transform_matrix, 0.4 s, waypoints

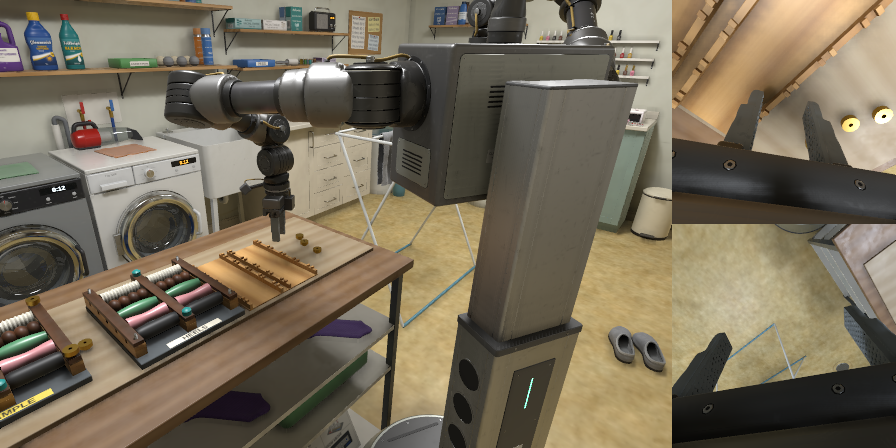R 339 -188 453, 0 0 -100, 0 100 0, 110. L 415 357 99, 0 0 -100, 86 -52 0, 40. Base. Camera -610 589 582, 85 -34 -40, -36 -93 1
right matrix: -1.000 0.000 0.002 0.339 0.000 1.000 0.002 -0.188 -0.002 0.002 -1.000 0.453; gripper: 0.110
left matrix: 0.517 0.856 0.002 0.415 0.856 -0.517 0.003 0.357 0.004 0.000 -1.000 0.099; gripper: 0.040
base: 0.000 0.000 0.000

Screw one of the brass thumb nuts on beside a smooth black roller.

right matrix: -1.000 0.000 0.002 0.339 0.000 1.000 0.003 -0.187 -0.002 0.003 -1.000 0.453
left matrix: 0.369 0.929 -0.001 0.424 0.929 -0.369 -0.003 0.261 -0.004 0.000 -1.000 0.088
